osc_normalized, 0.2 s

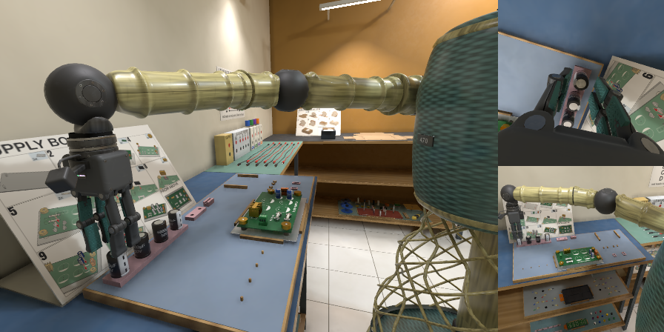R 890 309 99, 1 0 -100, 97 -26 1, 42. Base. Camera 627 648 300, 7 -97 -24, -100 -6 -5

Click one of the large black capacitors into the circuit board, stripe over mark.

[0.005, 0.005, -0.087, 0.000, 0.000, 0.000, 0.25, 0.000, 0.000, 0.000]
